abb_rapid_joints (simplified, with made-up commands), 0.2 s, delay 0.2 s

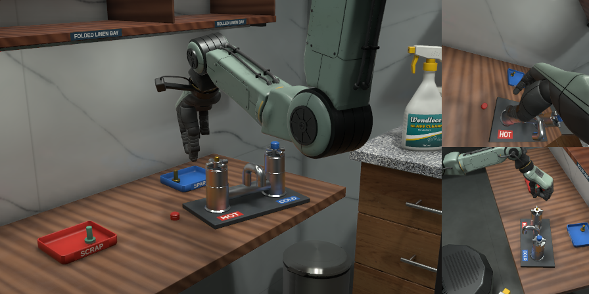R joints 28 1 107 -11 -73 18, 515 -253 163, 0 0 -100, 69 -72 0, 19, tips 20 29 148, 20 83 150, 8 52 89, -13 49 80. Torso joints 817. Camera -122 720 517, 48 -83 -29, -87 -49 -1
MoveAbsJ [27.9,0.8,106.8,-11.4,-72.5,18.1], v10, fine, tool0;
g_MoveTo 19.5;
Set_thumb [19.6,29.3,148.5];
Set_index [20.2,83.4,150.1];
Set_middle [7.7,52.4,89.5];
Set_ring [-13.4,48.5,80.0];
Set_torso [817.2];

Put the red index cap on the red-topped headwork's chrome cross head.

MoveAbsJ [20.7,2.3,91.5,-22.6,-63.7,39.0], v400, fine, tool0;
g_MoveTo 19.4;
Set_thumb [19.5,29.5,148.5];
Set_index [20.1,82.7,150.1];
Set_middle [7.6,52.5,89.9];
Set_ring [-12.9,48.5,79.4];
